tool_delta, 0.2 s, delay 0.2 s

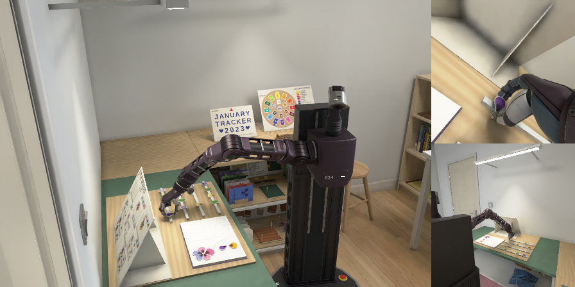R -232 977 1524, -1 100 -6, -97 -2 -23, 31, tips 13 18 105, 20 61 106, 5 61 105, -8 35 53, -18 33 48. Base. Camera 1819, -1 39 92, 100 3 0

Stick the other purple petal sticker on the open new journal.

R537473487499503513485t500504500i500498500m500498500r500500500l500500500
